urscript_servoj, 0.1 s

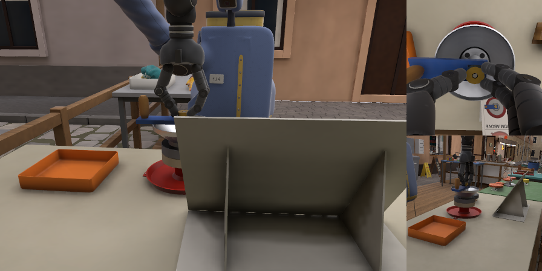R joints 134 20 -120 100 -70 37 72, 750 -55 997, 0 1 -100, -6 100 1, 23, tips 0 -25 176, 15 21 177, -15 21 177. Torso joints 466. Base. Camera 1488 136 1185, -93 -17 -32, -18 98 0
servoj([2.3342, 0.3501, -2.0999, 1.7429, -1.2165, 0.6526, 1.2642])
rq_move(216)
set_thumb([0.000, -0.025, 0.176])
set_index([0.015, 0.021, 0.177])
set_middle([-0.015, 0.021, 0.177])
set_torso([0.466])
set_base([0.000, 0.000, 0.0000])

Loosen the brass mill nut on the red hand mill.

servoj([2.3673, 0.3325, -2.1507, 1.7481, -1.1591, 0.6819, 0.8551])
rq_move(241)
set_thumb([0.000, -0.011, 0.171])
set_index([0.015, 0.013, 0.175])
set_middle([-0.015, 0.013, 0.175])
set_base([0.000, 0.000, 0.0002])
